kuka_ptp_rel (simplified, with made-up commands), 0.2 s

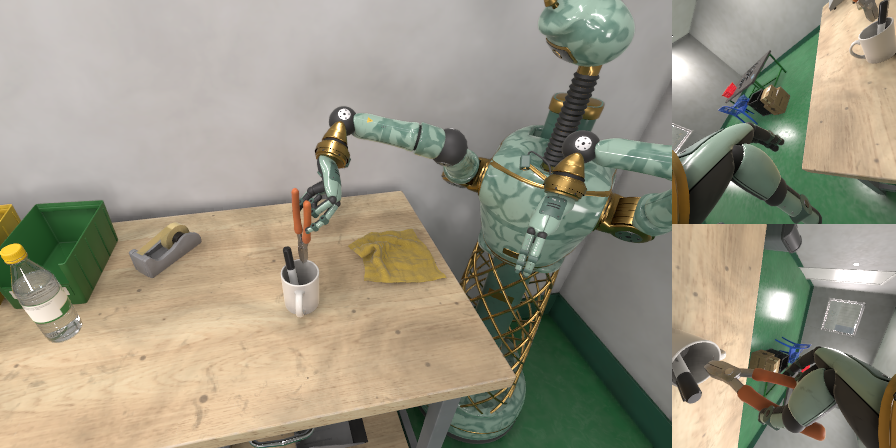R joints 129 -7 -82 72 -73 85 37, 513 -347 1059, 64 -42 -64, 49 87 -8, 29, tips 14 12 105, 13 70 105, 5 37 52. L joints 146 21 85 111 107 86 -91, 325 22 1015, 0 0 -100, -100 0 0, 81, tips 13 10 103, 18 -89 104, 3 -89 105. Torso joints 564. Camera 963 15 1495, -66 -43 -62, -55 84 1

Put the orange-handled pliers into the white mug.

R: PTP_REL {A1 -2.19, A2 -1.36, A3 2.04, A4 5.88, A5 1.71, A6 -0.63, A7 -4.79}
R: GRIP(14.4)
L: PTP_REL {A1 0.03, A2 0.07, A3 0.02, A4 0.08, A5 0.02, A6 0.01, A7 0.03}
